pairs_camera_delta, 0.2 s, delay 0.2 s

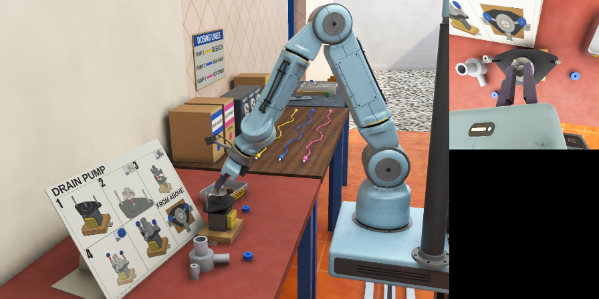R -14 94 1317, -55 77 33, 14 -31 94, 14. Base. Camera 643, -5 -95 -30

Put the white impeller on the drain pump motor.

position x=+1 y=+21 z=+7 rotation rx=+0.0 ry=+0.0 rz=+0.1 grip=-14 | base forward=+0 left=+0 turn_left=+0.0
